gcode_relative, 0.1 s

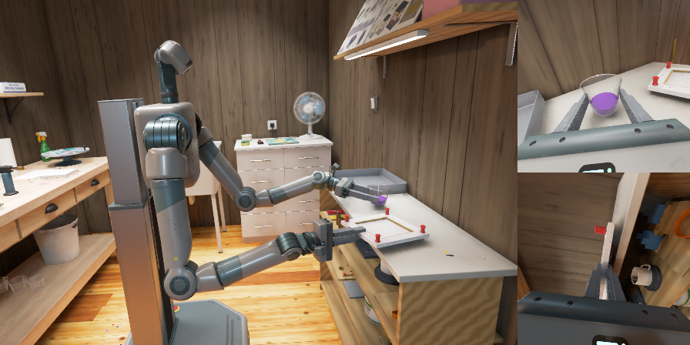R 676 -264 826, 97 23 -1, -1 0 -100, 12. L 854 11 847, 83 -52 -19, -53 -85 0, 74. Base. Camera 288 -1219 1303, 6 97 -25, 100 -8 -5

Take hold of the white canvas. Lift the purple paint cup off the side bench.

T1 G91 G1 X-3.9 Y2.9 Z17.2 A0.0 B-0.5 C1.1 S8.4
T2 G91 G1 X-3.0 Y0.6 Z17.2 A0.1 B0.2 C-1.1 S72.1
